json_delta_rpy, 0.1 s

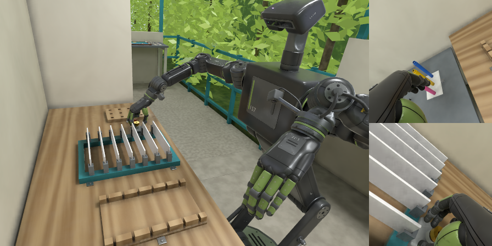R 451 -437 904, 0 0 -100, 100 0 0, 30, tips 16 25 125, 24 71 126, 6 70 126, -10 41 66, -22 39 60. L 349 338 1106, 0 0 -100, -97 -25 0, 96, tips 15 12 123, 21 -106 124, 4 -106 125, -13 -107 122, -28 -104 102. Base. Camera 667 615 1434, -36 -83 -43, -93 37 7

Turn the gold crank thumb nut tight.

{"right": {"position": {"x": 0.6, "y": -6.0, "z": 0.6}, "thumb": {"thumb_x": -0.8, "thumb_y": -0.9, "thumb_z": -0.2}}, "base": {"forward": 0.3, "left": 0.2, "turn_left": 0.1}}
